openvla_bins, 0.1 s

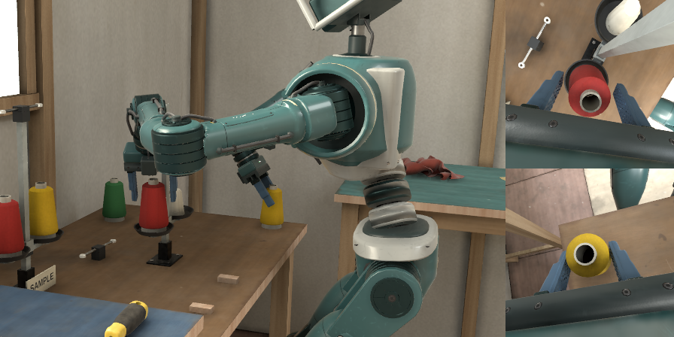R 54 84 1946, 52 85 0, -28 17 -94, 54. L -217 58 1565, -1 85 52, 100 2 -1, 74. Base. Camera 550, 4 -98 -20

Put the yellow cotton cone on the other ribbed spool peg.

126 120 125 128 128 128 102 129 118 123 128 128 128 171 128 128 128
